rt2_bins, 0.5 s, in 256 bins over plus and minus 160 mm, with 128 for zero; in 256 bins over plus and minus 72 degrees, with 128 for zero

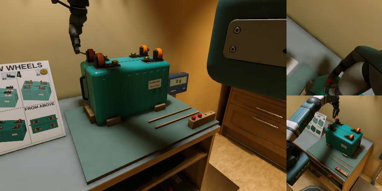R 764 95 296, -36 15 -92, 91 -16 -39, 4, tips 16 33 124, 17 58 125, 6 45 63. Base. Camera 57 334 399, 69 -60 -41, -65 -76 1

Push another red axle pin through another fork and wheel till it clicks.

0 124 127 121 128 128 128 255 128 128 128 128 128 128 128 128 128 128 128 128
